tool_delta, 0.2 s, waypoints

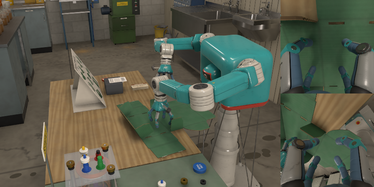R 117 658 1480, -9 91 -40, 99 13 7, 51, tips 0 -32 123, 33 0 123, 0 32 123, -33 0 123. L 79 747 1244, 0 100 1, -39 1 -92, 84, tips 0 49 123, 48 0 123, 0 -49 123, -49 0 123. Base. Camera 777, -1 43 90, 100 3 0

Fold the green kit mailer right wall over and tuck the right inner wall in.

R490493509525499511488t500504499i495500499m500494499r506500499 L479509497499500500502t500501500i501500501m500498500r499500500 B500500500
